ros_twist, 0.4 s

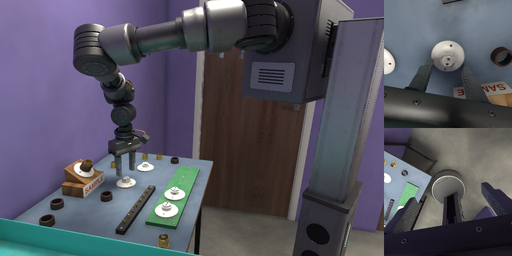R 453 -239 485, 0 0 -100, -26 -97 0, 110. L 488 338 59, 0 0 -100, -15 99 0, 50. Camera -242 795 453, 65 -72 -26, -74 -68 4

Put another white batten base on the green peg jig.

right_twist: {linear: {x: 0.000, y: 0.000, z: 0.000}, angular: {x: 0.00, y: 0.00, z: 0.00}}
right_gripper: {position: 0.110}
left_twist: {linear: {x: -0.001, y: -0.001, z: -0.057}, angular: {x: 0.00, y: 0.00, z: 0.00}}
left_gripper: {position: 0.050}
